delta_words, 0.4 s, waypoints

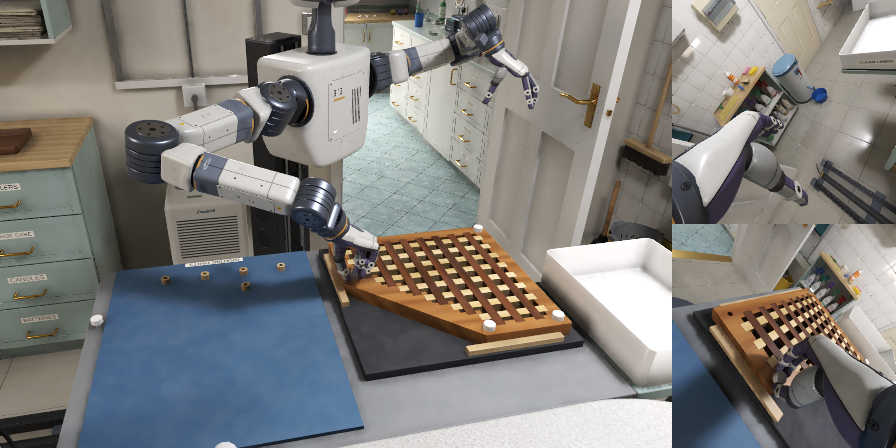R 38 638 960, -1 100 -1, 82 1 58, 14, tips 14 33 124, 24 61 125, 6 62 125, -10 43 56, -22 42 51. L 465 421 1464, 0 100 0, -95 0 31, 96, tips 15 12 123, 21 -106 124, 4 -106 125, -13 -107 122, -28 -104 102. Base. Camera 700, 0 48 88, 100 -1 0

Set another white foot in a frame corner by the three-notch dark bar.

R open 13t500492500i500508500m500509500r500499502l500499501 L right 0 tipaway 0 B500500500
